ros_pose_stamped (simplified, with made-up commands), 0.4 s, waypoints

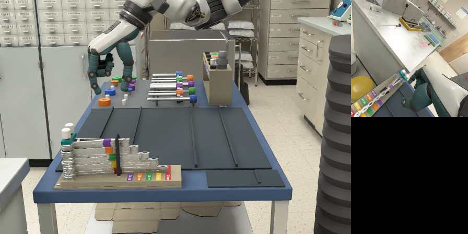R 435 -582 201, 0 0 -100, 65 -76 0, 25, tips 15 19 125, 15 75 126, 7 44 74, -10 40 66, -21 39 60. Base. Camera 1245 -138 426, -89 -33 -31, -34 94 -1
pose: {position: {x: 0.4350, y: -0.5818, z: 0.2008}, orientation: {x: -0.939, y: -0.344, z: 0.000, w: 0.002}}
gripper: {position: 0.0253}
thumb: {thumb_x: 0.0148, thumb_y: 0.0188, thumb_z: 0.1246}
index: {index_x: 0.0153, index_y: 0.0745, index_z: 0.1258}
middle: {middle_x: 0.0065, middle_y: 0.0436, middle_z: 0.0742}
ring: {ring_x: -0.0097, ring_y: 0.0404, ring_z: 0.0661}
little: {little_x: -0.0211, little_y: 0.0390, little_z: 0.0597}
base: {forward: 0.0000, left: 0.0000, turn_left: 0.000}

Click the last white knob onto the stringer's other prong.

finished: true
